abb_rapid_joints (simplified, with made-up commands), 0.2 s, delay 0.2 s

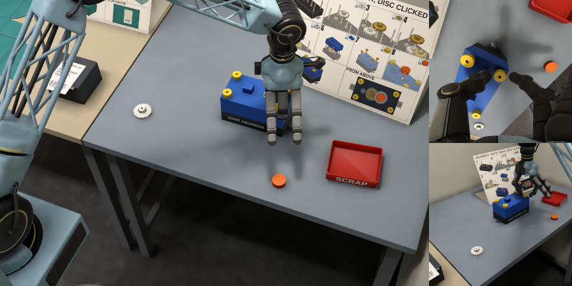R joints 10 45 -33 91 30 52 102, 679 -385 120, 0 1 -100, -91 -41 -1, 33, tips 0 -30 176, 30 125 157, 0 27 178, -30 125 157. Torso joints 484. Base. Camera -259 -683 1291, 52 28 -80, 39 -92 -6
MoveAbsJ [9.7,45.3,-33.2,91.5,29.9,52.3,102.0], v10, fine, tool0;
g_MoveTo 33.3;
Set_thumb [0.0,-29.6,175.8];
Set_index [30.3,124.9,156.6];
Set_middle [0.0,27.0,178.0];
Set_ring [-30.3,125.2,156.5];
Set_torso [484.2];
Set_base [0.0,0.0,0.0];

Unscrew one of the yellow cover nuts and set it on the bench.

MoveAbsJ [3.5,48.8,-43.1,91.5,38.6,55.5,140.2], v200, fine, tool0;
g_MoveTo 32.9;
Set_thumb [0.0,-29.3,175.7];
Set_index [30.3,125.3,156.2];
Set_middle [0.0,26.9,178.0];
Set_ring [-30.3,125.1,156.6];
Set_base [0.1,0.0,0.0];
